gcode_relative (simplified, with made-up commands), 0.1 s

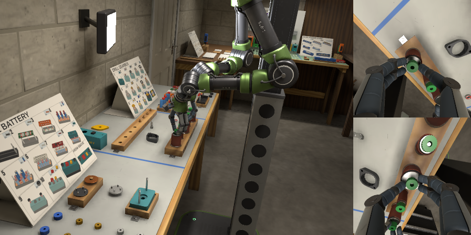R 241 11 108, -1 -1 -100, -88 -47 1, 24, tips 0 -21 145, 12 20 146, -12 20 146. L 239 172 108, -2 1 -100, 75 -66 -2, 23, tips 0 21 144, 12 -19 146, -12 -19 146. Base. Camera -20 1394 648, 20 -91 -36, -97 -24 8

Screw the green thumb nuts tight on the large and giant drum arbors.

T1 G91 G1 X-0.1 Y0.6 Z-0.4 A0.1 B0.2 C0.3 S21.6
T2 G91 G1 X-0.1 Y-0.2 Z-0.4 A-0.1 B-0.1 C0.1 S22.6
T2 M100 (thumb) 0.0 2.7 -0.2
